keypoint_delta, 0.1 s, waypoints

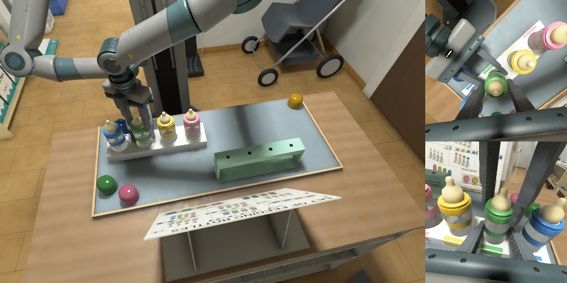R -242 696 535, 24 53 -82, -96 0 -28, 57. L -241 628 535, 0 100 0, 92 0 -38, 57. Base. Camera 764, 0 80 59, 100 -1 0

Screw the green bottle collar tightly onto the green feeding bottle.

R499500499498499500507500502 L501501501465499472534499526 B500500500
